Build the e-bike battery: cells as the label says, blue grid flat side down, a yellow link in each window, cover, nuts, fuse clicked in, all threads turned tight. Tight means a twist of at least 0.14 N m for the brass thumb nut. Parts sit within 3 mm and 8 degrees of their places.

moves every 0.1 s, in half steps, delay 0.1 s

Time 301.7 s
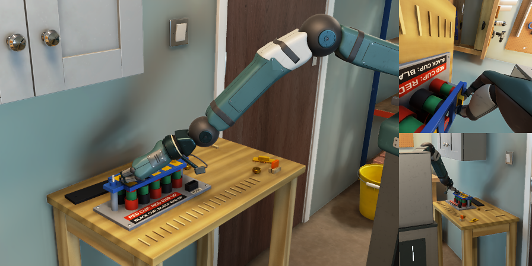C520 R454628524435556551440503420008t515529625i516559625m507544565e570536527

Ri499505501
R499490498i499505501
R499470498i499505501
R501452502495504497500t500501500m500500502
R509446508489508491500t500502500i500499500m500501503
R525456522485512490500t499490500i500511500m500501504
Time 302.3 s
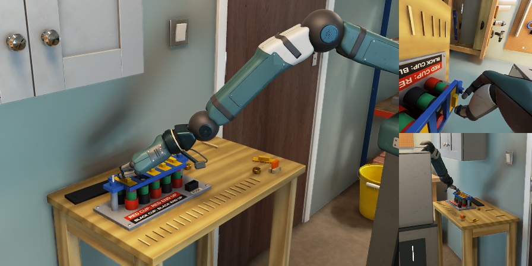C520 R454622525436558551439502421011t516529625i515565626m507544566e572530528

R549476540485514490500t499487500i500513500m500499507
R571492559487518491500m500498505
R585498571487520491500t500494499m500499504
R592498576487522491500
R595498579487524489500
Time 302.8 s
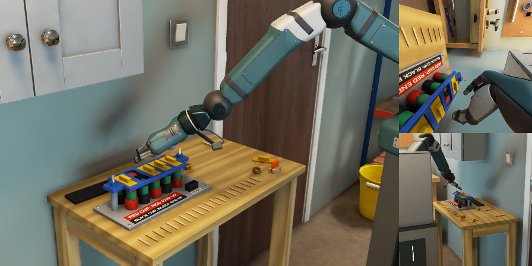C520 R471618537449569551428498431029t515517625i515577626m507543573e580516534

R595498579485524490500m500500501
R594500581485526492500
R594500581485526492500
R594498581485528492500
R595498583485528492500
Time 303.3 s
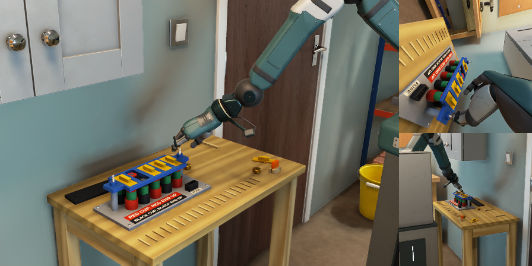C520 R496618556466579550414496448029t515516624i515578626m507544574e591504541

R595498583485530492500
R595500583486532494500
R596500583486532494500
R596498583486534494500
R596498583486536494500
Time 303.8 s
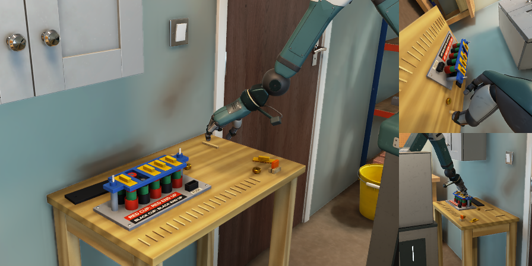C520 R521618575483587546404495474029t515516624i515578626m507544574e603496549

R595498585486538496500
R595500585486538496500
R595502583486540496500
R594504581487540498500
R578524569487536498500
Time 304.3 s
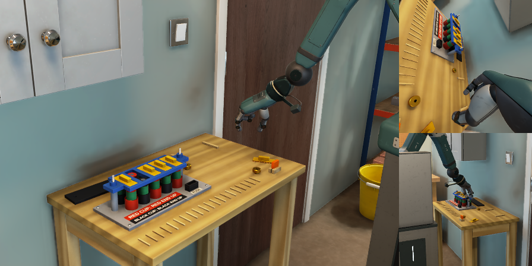C520 R545618594500593537400497508029t515516624i515578626m507544574e614492555

R554556551489528499500
R532582532491520498500
R516592518493512498500
R504580507496506499500
R501558504498504501500
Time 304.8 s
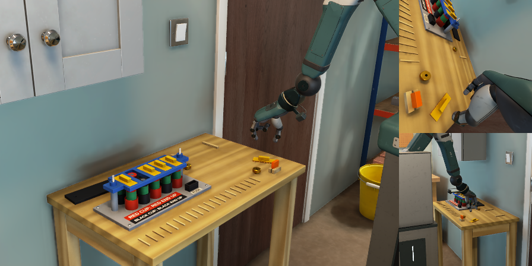C520 R556635602507596527404500527029t515516624i515578626m507544574e604502567

R501532502
hold
R500502500500500500500
hold
hold
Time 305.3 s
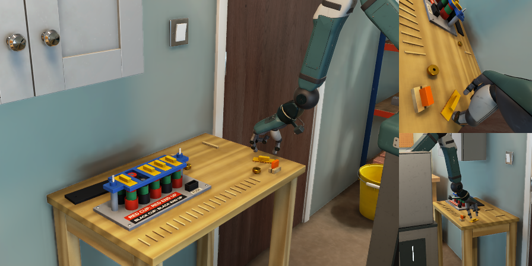C520 R556641603507596527404500528029t515516624i515578626m507544574e601505569

R500498500
hold
hold
hold
R498516501
R498528499
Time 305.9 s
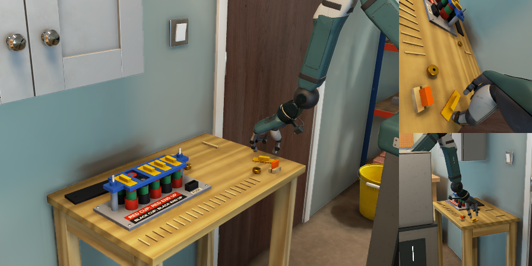C520 R556641603507596527404500528029t515516624i515578626m507544574e601506569

R498530499
R498522501t500505501i500494500
hold
Rt500505500i500494500
Rt501505500i500494500
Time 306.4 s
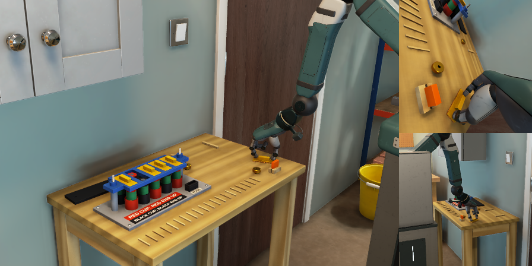C520 R555646603507596527404500528023t514519625i515572626m507544574e598509571

Rt501506500i500494500
Ri500493500
Rt501503499i501496499
Rt501506498i501492498m500500498
R502504499498502501500t501507498m500500497
R502502501488514503500t501508498i501492498m500500497
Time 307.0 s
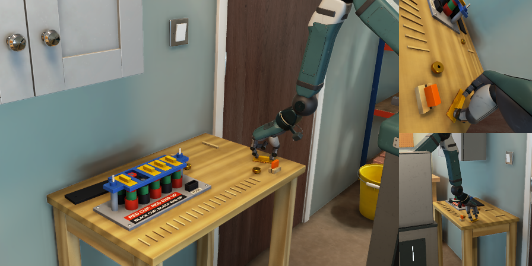C520 R555646603507596527404500528019t515522624i515569626m507544573e598509571

R501502504479530508500t501508499m500500497
R502502506470542513500m500500497
R504504507469550515500
R504504507468552520500t503508499m500500497
R505504505471552523500
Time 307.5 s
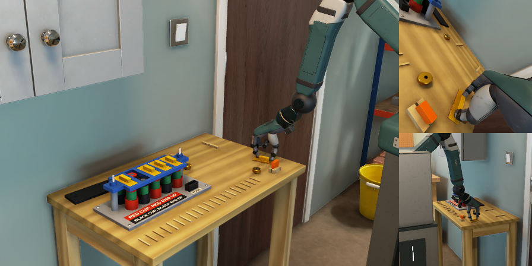C520 R555646603500600502420499560019t512522624i515568625m507544568e599509573

R507504504472552525500t505508499m500500497
R509504504475554528500
R509506504476552532500
R509506502479550535500m500501499
R508508500481548541500
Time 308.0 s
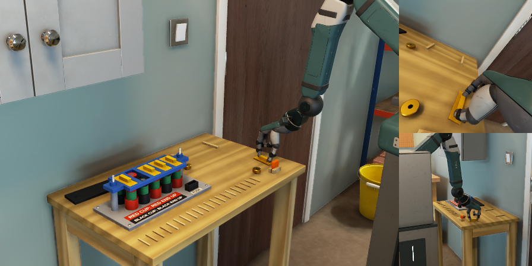C520 R556646603472595486455500589019t514522624i515569625m507544565e600511576

R510510499484546544500
R510510499487542548500
R510510499489536549500
R508510500493528540500
R506508500494518529500
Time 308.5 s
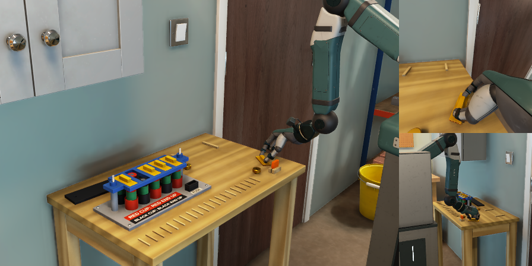C520 R556646603434575492487500599020t516522624i515568625m507545565e595521581

R504506501496510516500t499508499
R502506501500504506500
hold
hold
R501480502
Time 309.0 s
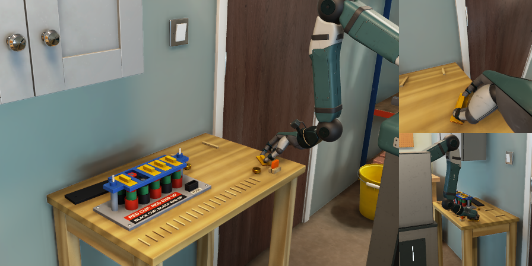C520 R557647603428570494491500600020t516522624i516568625m507545565e593524583

R501450502
R501414502t500507499i500494499
R501392498t500505499i500495499m500500501
R495384495499498498500m500499502
R484392488501494498500
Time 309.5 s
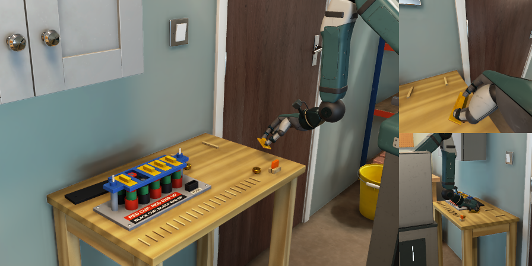C520 R556625603429570493491500600020t515522624i515569625m507544566e606503572

R458424470501486498500t500506499m500500502
R430458451501478496500
R408482439499474496500
R399494431501472498500
R396498426501472498500t500507499i501494499
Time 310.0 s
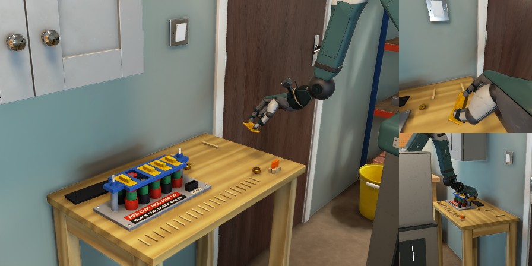C520 R539614591433572481473500596020t515522624i515569625m507544567e609495559

R393500424501472498500t500508499i501493499m500500499
R393500424501474498500
R395500424501474498500i502492499m500500498
R394500422501476498500
R394500422501478498500i501492498
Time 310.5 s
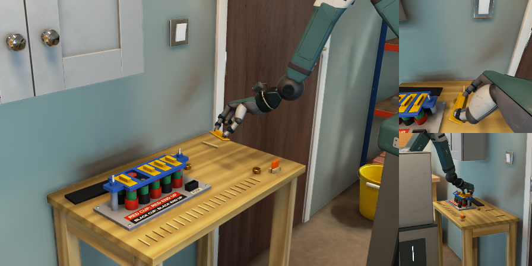C520 R513614572442574468451500587019t514522625i516569626m507544566e599500551

R395502424501478498500
R395502424501480498500
R395500424501480498500
R395500424501482498500
R397500423502482499500
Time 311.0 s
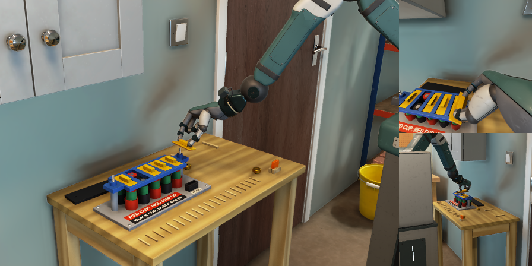C520 R486614553451577459436501577019t514522625i515568625m507544565e588508544

R398502425502484499500
R401502429502484499500
R406508433502486499500
R430528451502490499500
R458548470502494499500
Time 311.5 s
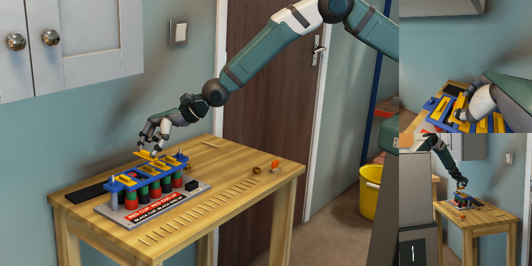C520 R463616536458578454427500568019t514522625i515568625m507544565e577522538

R482552488
R495540495500498500500t501507499i501494499
R500522500t501505499i501496499
R500508500500500500500m500500501
Rt501506499m500500502
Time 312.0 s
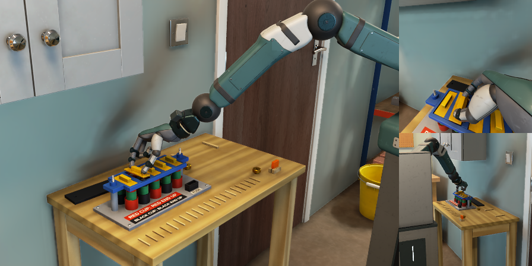C520 R461625534459579454426500567020t515522625i515569625m507544565e573528537

Ri500495499
hold
hold
hold
R502502506492506500500
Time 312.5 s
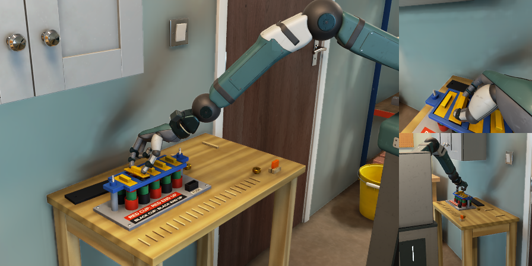C520 R460624534459579454426500567020t515522625i515569625m507544567e573528537

R504506507486512502500
R504510507488510501500
R501512504494506500500
R498512501498502501500
R497510497
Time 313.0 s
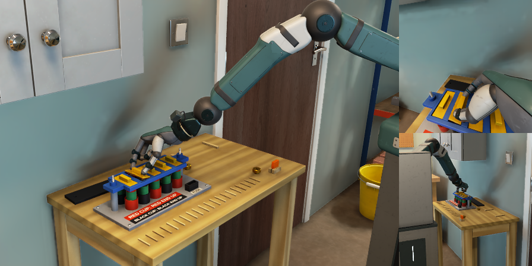C520 R461627535455575451431505572020t515522625i515569625m507544567e572530538

R499506496
hold
hold
R500502500t500505499m500500501
Rt500502500i500498500
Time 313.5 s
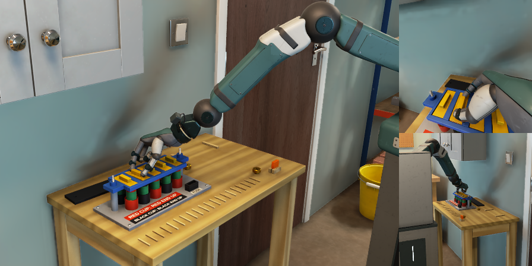C520 R460627535455575451430505572020t515522625i515569625m507544567e572530538

Rt500499500i500501500m500500499
Rt500497500i500503500m500500499
Rt500496500i500504500
Ri500504500
Rt500499500
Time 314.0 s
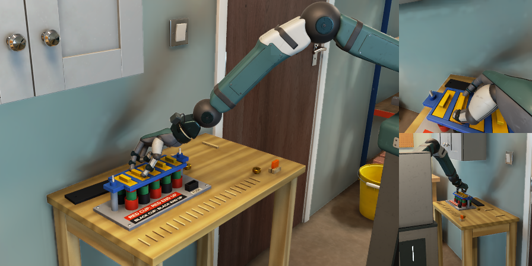C520 R460627535455575451430505572025t515518625i515572625m507544567e572530538

Ri499503500
hold
R500488500
R500470500
R500464500i500501500m500500502
R500468500m500499505
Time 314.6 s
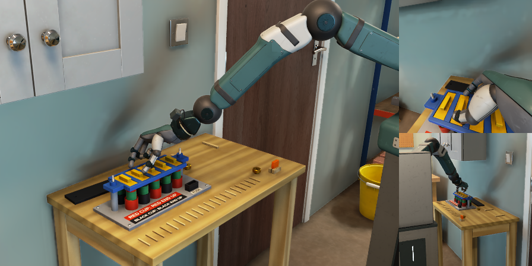C520 R460623535455575451431505572026t515518625i514575625m507544567e573527538

R499482498m499500505
Rt500501500m499500505
hold
Rm500500502
hold
Rt500498500i501503501m500500503
Rt500490501i501512502m499503518
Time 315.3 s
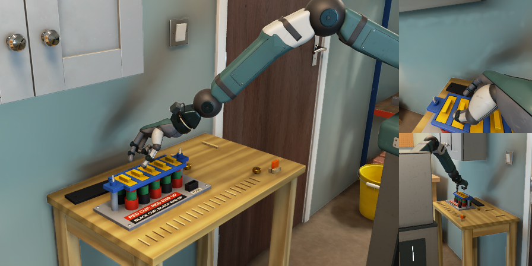C520 R460621535455575451430505572026t515519625i515576625m506543574e574526538

Rt500479501i503521501m498522541
Rt500473499i503524498m498544545
Rt501479497i502518497m499553532
Ri504510497
Ri503504499m500522501
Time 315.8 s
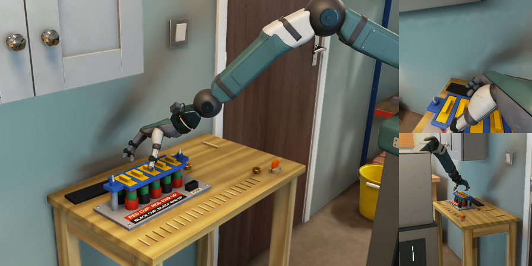C520 R460621535455575451430505572095t515490623i519605624m504595627e574526538

Rm500512499
Rm500507499
R501498502t500508502i500493502m500495500
R503488503508494500500t500517502i500488502m500489500
R507476510516488498500i500486501m500489500
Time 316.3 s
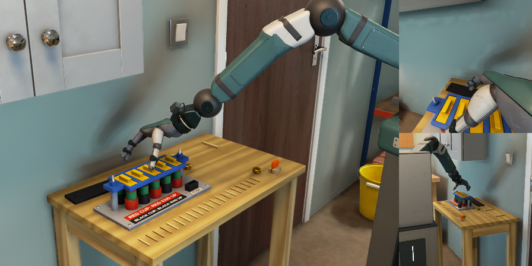C520 R460620535455575452430504572095t516492624i521602625m504602626e574526538

R524478533520490496500t499511500i500489500m500489500
R544488558518496497500t499498500i500502500m500499500
R560494580516500498500t500503500i500499500m500497500
R568494593516502498500t500502500i500498500m500496500
R572496598518504497500t500501499i500498499
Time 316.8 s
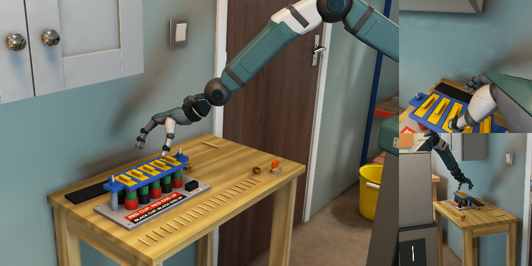C520 R472616551459583463427494568070t515505625i521591626m504590626e581516544

R575498601517504495500t500501499i500498499
R575498601517504495500t500498500i500502500m500500499
R573496602517504493500t500504500i500497500m500498499
R573496602517504493500t500501500m500499500
R575498601517506493500m500500501
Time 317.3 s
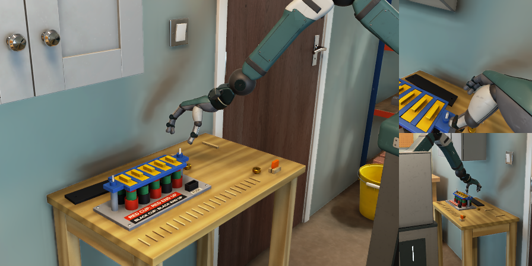C520 R491616577462590478429487569065t515507624i521588625m504587625e590508553

R575498601517506493500
R573498602516506491500
R573496602516506489500
R575496603516508489500
R575496603516508491500
